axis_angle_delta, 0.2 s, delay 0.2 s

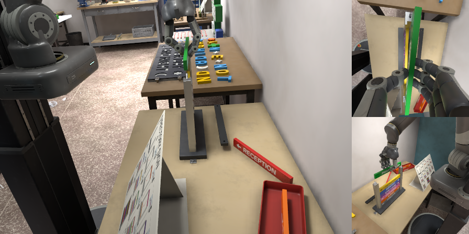R 456 253 361, 13 6 -99, 98 13 13, 6, tips 0 -15 175, 30 15 177, 0 14 177, -30 12 178. Base. Camera 607 -716 623, -19 86 -48, 98 17 -9

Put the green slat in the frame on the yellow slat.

position: -0.2 -0.1 -1.5; rotation: -0.68 0.72 -0.10 0.7; gripper: 0.0; thumb: 0.0 2.3 -1.2; index: 0.0 -1.5 -0.6; middle: 0.0 -1.3 -0.5; ring: 0.0 -1.6 -0.6
base: 0.0 0.0 0.0
